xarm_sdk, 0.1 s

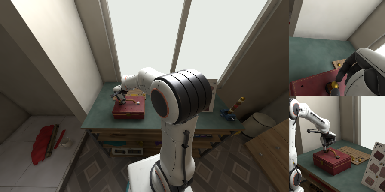R 629 149 122, 2 1 -100, 93 37 3, 9, tips 24 44 154, 25 86 157, 9 63 99, -14 59 88, -31 58 79. Base. Camera 21 132 708, 70 -22 -68, -30 -95 0
arm.set_servo_cartesian([629.5, 149.5, 122.0, 178.6, -0.2, 112.0])
arm.set_gripper_position(57)
arm.move_thumb(24.2, 44.2, 154.2)
arm.move_index(25.4, 85.9, 157.2)
arm.move_middle(9.0, 63.3, 99.0)
arm.move_ring(-13.9, 58.6, 88.2)
arm.move_little(-30.9, 58.0, 79.0)
base.move(0.0, 0.0, 0.0)

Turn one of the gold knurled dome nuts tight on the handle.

arm.set_servo_cartesian([629.3, 149.8, 122.4, 178.5, -0.2, 112.0])
arm.set_gripper_position(73)
arm.move_thumb(16.1, 43.2, 154.3)
arm.move_index(33.0, 86.8, 157.2)
arm.move_middle(8.9, 63.3, 98.5)
arm.move_ring(-14.0, 58.6, 87.9)
arm.move_little(-30.3, 58.0, 78.6)
base.move(-0.1, 0.1, 0.0)
